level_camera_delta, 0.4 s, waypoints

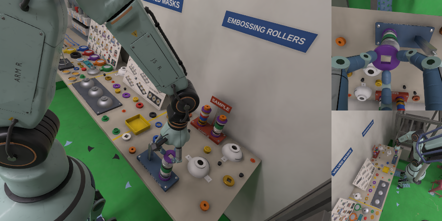R 77 493 348, 2 100 -1, -29 1 96, 38, tips 0 -27 146, 24 13 146, -23 13 146. Base. Camera 678, 7 65 76, 99 -11 0

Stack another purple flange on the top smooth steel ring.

R494510505501499501486t500510496i485492494m515492493 B500500500
